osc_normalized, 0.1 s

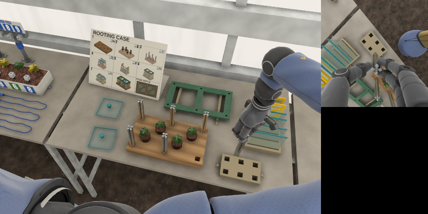R 626 -502 258, 0 0 -100, -73 68 0, 11, tips 0 -18 176, 15 16 178, -15 13 178. Base. Camera 31 -343 1111, 59 17 -79, 27 -96 -1

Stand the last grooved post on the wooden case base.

[-0.025, 0.149, -0.015, 0.012, 0.008, -0.013, 1.00, 0.000, 0.000, 0.000, 0.000, 0.000, 0.000, 0.000, 0.000, 0.000, 0.000, 0.000, 0.000]
